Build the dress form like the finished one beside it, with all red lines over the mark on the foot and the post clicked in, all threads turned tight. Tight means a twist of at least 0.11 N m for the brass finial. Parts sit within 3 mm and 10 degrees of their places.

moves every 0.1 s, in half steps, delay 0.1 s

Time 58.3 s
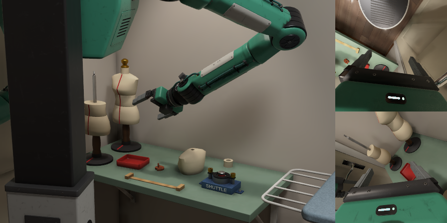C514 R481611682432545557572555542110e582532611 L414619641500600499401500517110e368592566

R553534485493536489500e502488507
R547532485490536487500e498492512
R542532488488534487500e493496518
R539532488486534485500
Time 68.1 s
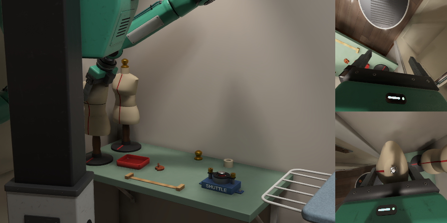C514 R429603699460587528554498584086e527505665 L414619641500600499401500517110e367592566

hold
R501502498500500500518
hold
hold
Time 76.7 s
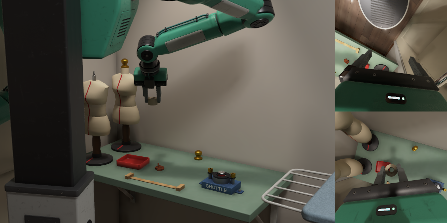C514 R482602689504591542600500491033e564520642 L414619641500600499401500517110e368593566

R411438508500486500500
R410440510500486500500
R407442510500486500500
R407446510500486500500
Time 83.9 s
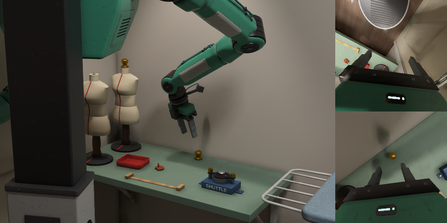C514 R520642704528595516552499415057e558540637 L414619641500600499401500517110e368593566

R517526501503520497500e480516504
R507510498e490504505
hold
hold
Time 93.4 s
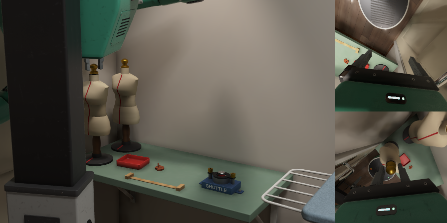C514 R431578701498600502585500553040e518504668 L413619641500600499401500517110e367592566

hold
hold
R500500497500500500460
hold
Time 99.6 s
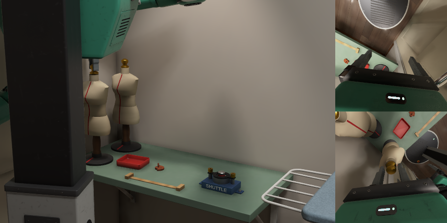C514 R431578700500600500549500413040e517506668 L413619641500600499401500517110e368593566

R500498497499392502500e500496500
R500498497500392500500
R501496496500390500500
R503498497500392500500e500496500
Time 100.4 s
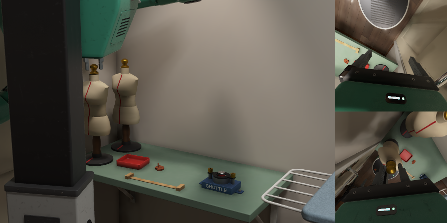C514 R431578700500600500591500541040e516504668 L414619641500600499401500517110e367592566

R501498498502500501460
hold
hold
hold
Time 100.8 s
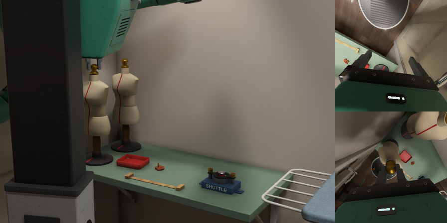C514 R431578701499600500590500543027e517504668 L413619641500600499401500517110e367592566

R501498496500508500500
R501498496500546500500e496496502
R500498497500586500500
R500498497501604498500
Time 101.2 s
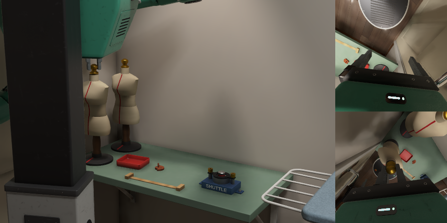C514 R431578700499600500596500530027e517504668 L413619641500600499401500517110e367592566

R501498496501608498500
R503498497501608498500e497506500
R500498497500608497500
R500498497500610497500e494504500
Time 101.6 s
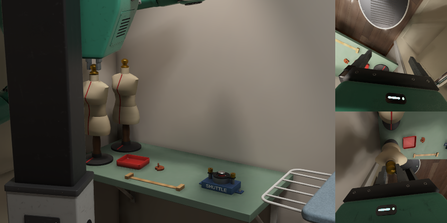C514 R431578700499600500588501453027e517505668 L414619641500600499401500517110e367592566

R501498496500610497500
R501498496500608497500e497502500
R500498497498608499500
R500498497498610499500
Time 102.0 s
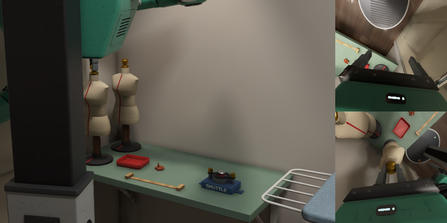C514 R431578700499600501527501404027e517506668 L414619641500600499401500517110e367592566

R500498497500610500500e497504500
R500498497500608500500
R500498497498608499500
R500498497501608498500
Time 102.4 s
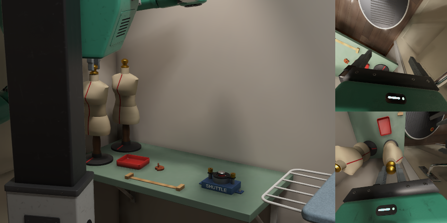C514 R431578700499600500449500414027e517507667 L414619641500600499401500517110e367592566

R500498497501608498500e501506498
R501498498501608498500
R501498498501608498500
R501498498500608497500e498508499
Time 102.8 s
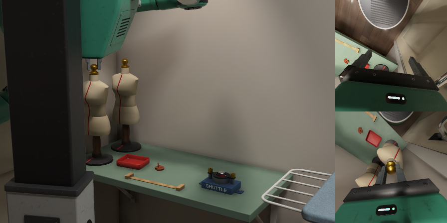C514 R431578700499600500402499478027e517510667 L414619641500600499401500517110e367592566

R501500498500608497500
R501498498500608497500e494506500
R503498497500608497500
R503498497500608497500
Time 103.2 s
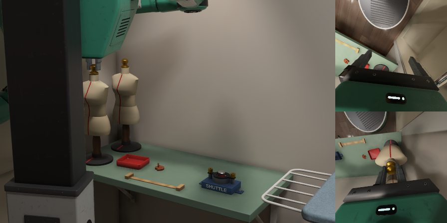C514 R431578700499600500416499555027e518512667 L413619641500600499401500517110e367592566

R501500496500602497500e496510499
R501498496500564497500
R503498497498524499500
R501498498498504499500
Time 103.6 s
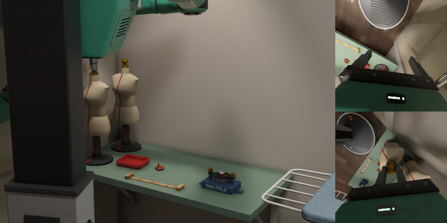C514 R431578700499600501469499595027e518514666 L413619641500600499401500517110e367592566

hold
R501498496498500499512
hold
hold
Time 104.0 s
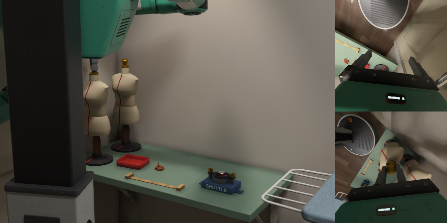C514 R431578700499600501470499596037e518514666 L413619641500600499401500517110e367592566

hold
R500498497500492500500
R501498498500454500500
R501498498500414500500e499492502
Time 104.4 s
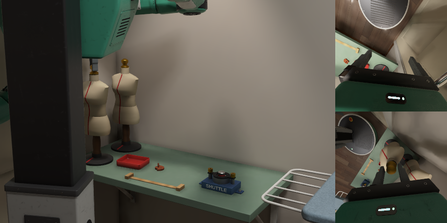C514 R431578700500600500468500595039e517514666 L413619641500600499401500517110e367592566

R500498497499396502500
R500498497499392502500e497486503
R501498498500392500500
R501498498500392500500
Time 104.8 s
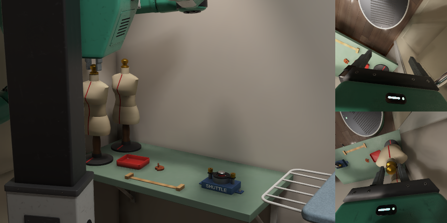C514 R431578700500600500414500551039e517512667 L413619641500600499401500517110e367592566

R500498497499390502500e499490502
R500498497499392502500
R500498497500392500500
R501500496500392500500e499490502
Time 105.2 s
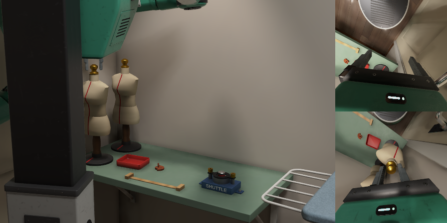C514 R431578701500600500404500473039e517509667 L413619641500600499401500517110e367592566

R503498497499392502500
R501498498499392502500
R500498497499392502500e496490502
R500498497500392500500
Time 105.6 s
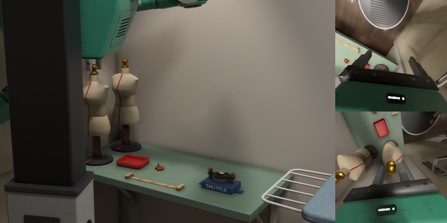C514 R431578700500600500452500412039e517508667 L413619641500600499401500517110e368593566

R501496498502392501500
R500498497499390502500
R501498498500392500500e496492502
R501498498500392500500
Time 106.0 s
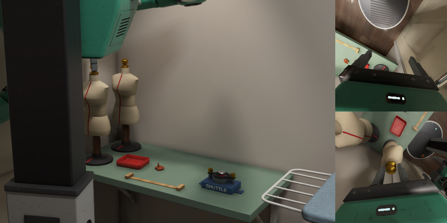C514 R431578700500600500531500405039e517507668 L413619641500600499401500517110e367592566

R500498497499392502500
R500498497499392502500e500496500
R500498497502392501500
R500498497502392501500
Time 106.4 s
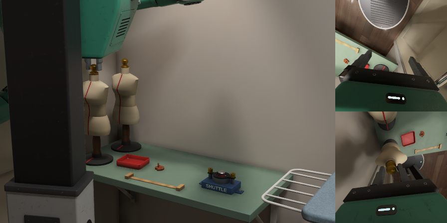C514 R431578700500600500590500456039e516505668 L413619641500600499401500517110e367592566

R503500497499392502500e496496502
R503498497499400502500
R501498498500436500500
R500498497500476500500
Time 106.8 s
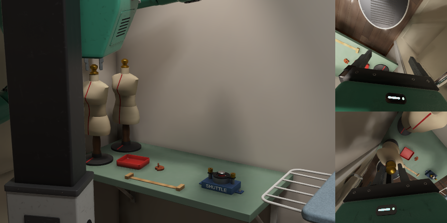C514 R431578700500600500595500532039e516504668 L413619641500600499401500517110e367592566

hold
R501498498500500500461
R501498498
hold
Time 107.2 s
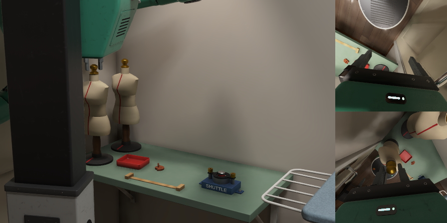C514 R431578700500600500591500542029e516504668 L413619641500600499401500517110e367592566

hold
R501498496500508500500
R501498496501546498500
R501498498501586498500e500500500
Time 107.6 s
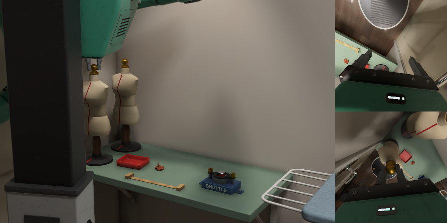C514 R431578700500600500591500540026e516504668 L413619641500600499401500517110e367592566

R501498498501604498500
R500498497501608498500
R501498496501608498500e497504500
R501498496501608498500
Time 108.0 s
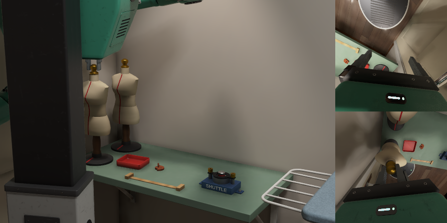C514 R431578700499600500596501471026e517505668 L413619641500600499401500517110e368593566

R500498497500608497500
R500498497500608497500e494506500
R500498497501610498500
R500498497500610500500e497506500
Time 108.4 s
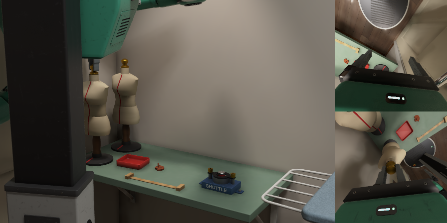C514 R431578700500600500546501411026e517506668 L414619641500600499401500517110e367592566

R500498497500608500500
R500498497500608500500
R500498497500608500500e500502500
R500498497501608498500
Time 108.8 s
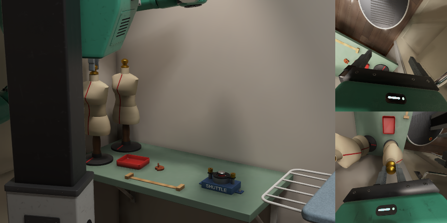C514 R431578700499600500467500406026e517508667 L414619641500600499401500517110e367592566

R500498497500608497500
R501498498500608497500
R501498498501608498500e498510499
R501498498501608498500
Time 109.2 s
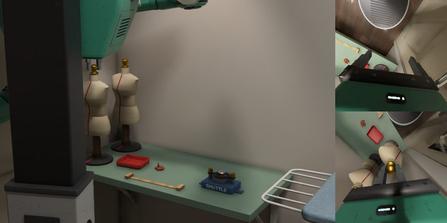C514 R431578700499600500409499459026e517509667 L413619641500600499401500517110e368593566

R501498498501608498500e497506500
R501498498501608498500
R501498498500608497500
R500498497500608497500e496508499
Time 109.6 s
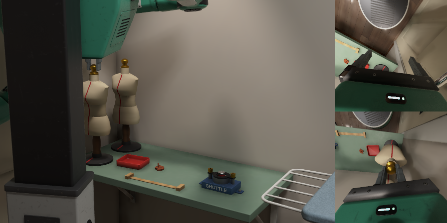C514 R431578700499600500407499537026e518511667 L413619641500600499401500517110e367593566

R501498496500608497500
R501498496500602497500
R503498497498564499500
R501498498498524499500
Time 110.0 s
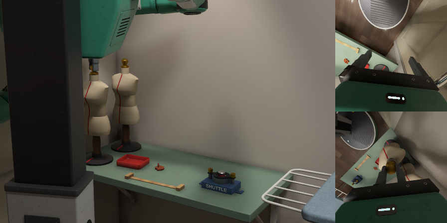C514 R431578700499600501461499592026e518514666 L414619641500600499401500517110e367592566

hold
R501498496
R501498496500498500513
hold
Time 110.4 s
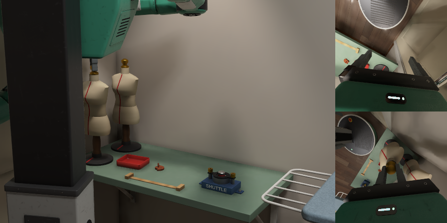C514 R431578700499600501471499596026e518514666 L413619641500600499401500517110e367592566

R500498497498500499500
hold
R500498497500492500500e499492502
R501498498500454500500e497488503
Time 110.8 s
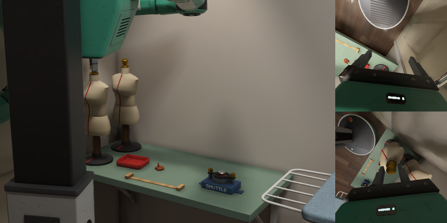C514 R431578700500600500470500596039e517514666 L414619641500600499401500517110e367592566

R501498498500416500500
R500498497499396502500
R501498496499392502500e502488501
R503498497499390502500
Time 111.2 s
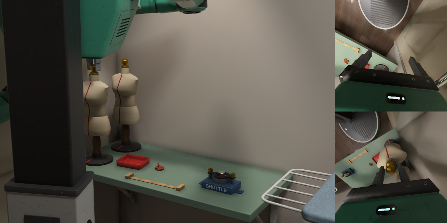C514 R431578700500600500427500568039e517512667 L413619641500600499401500517110e367592566

R501498498500392500500
R500498497500392500500e499490502
R500498497499390502500
R501498498499390502500e499490502
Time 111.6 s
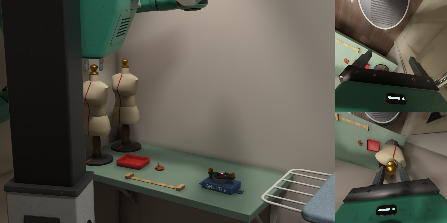C514 R431579700500600500400500494039e517510667 L413619641500600499401500517110e367592566

R501498498500392500500
R500498497500392500500
R500498497499392502500e499490502
R500498497499390502500
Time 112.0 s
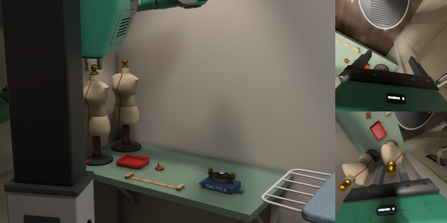C514 R431578700500600500435500424039e517508667 L414619641500600499401500517110e367592566

R501498498500390500500
R503498497500392500500e500494500
R503498497499392502500
R500498497499392502500
